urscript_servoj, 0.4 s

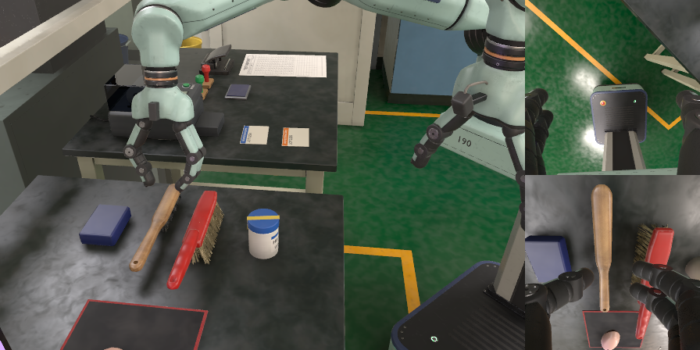R joints 26 58 23 45 -50 81 -166, 784 -437 915, 18 18 -97, -68 74 2, 46, tips 0 -35 176, 15 33 178, -15 33 178. L joints -30 30 -2 99 -39 72 109, 531 32 1046, 0 0 -100, 0 -100 0, 152, tips 0 92 177, 15 -91 178, -15 -91 178. Torso joints 506. Camera 1115 310 1442, -50 -67 -55, -79 61 -1
servoj([0.4598, 1.0111, 0.3936, 0.7809, -0.8732, 1.4132, -2.8919]) # right
rq_move(179) # right
set_thumb([0.000, -0.035, 0.176]) # right
set_index([0.015, 0.033, 0.178]) # right
set_middle([-0.015, 0.033, 0.178]) # right
servoj([-0.5164, 0.5309, -0.0308, 1.7283, -0.6852, 1.2649, 1.8965]) # left
rq_move(0) # left
set_thumb([0.000, 0.092, 0.177]) # left
set_index([0.015, -0.091, 0.178]) # left
set_middle([-0.015, -0.091, 0.178]) # left
set_torso([0.506])

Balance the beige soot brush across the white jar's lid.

servoj([0.4685, 1.0759, 0.3990, 0.6618, -0.8747, 1.4571, -3.0069]) # right
rq_move(178) # right
set_index([0.015, 0.034, 0.178]) # right
set_middle([-0.015, 0.034, 0.178]) # right
servoj([-0.5160, 0.5314, -0.0308, 1.7275, -0.6852, 1.2666, 1.8952]) # left
